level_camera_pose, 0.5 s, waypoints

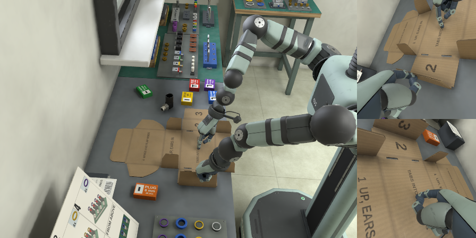R 151 914 928, 20 98 8, -89 22 -41, 0, tips 27 65 79, 24 92 102, 5 34 54, -8 32 50. L 133 856 674, 22 97 -13, 82 -26 -50, 0, tips 27 -65 79, 24 -91 102, 4 -34 54, -8 -32 50. Base. Camera 936, 2 66 76, 100 -3 0
R538729482520598508411522459000t500500500i500500500m500500500r500500500 L533714419522597487582474450000t500500500i500500500m500500500r500500500 B500500500

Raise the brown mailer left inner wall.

R538731483524597510412526460000i501506497 L534722431522597487582474449000i500499500
